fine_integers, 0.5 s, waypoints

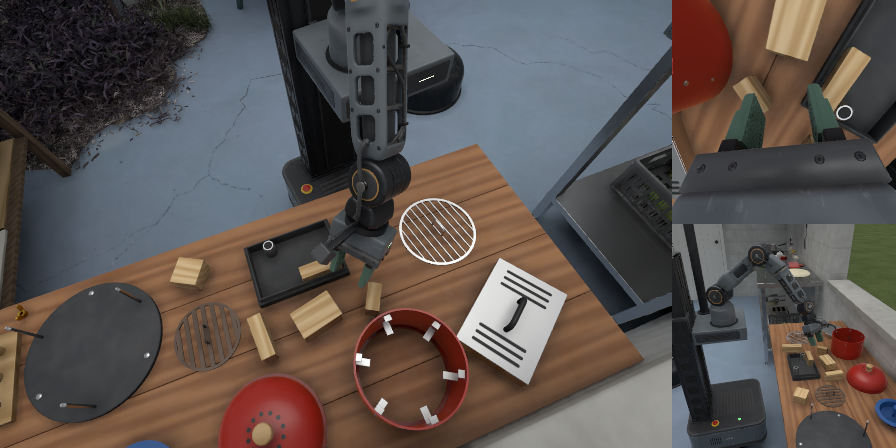R 531 -263 846, 25 -39 -89, -85 -53 0, 47. Base. Camera 742 -362 1434, -46 17 -87, 44 90 -6
53090,-26318,84639,24938,-13824,6083,4745,0,0,0

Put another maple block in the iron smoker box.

56560,-22978,83119,27594,-8964,7111,4745,1,0,-5
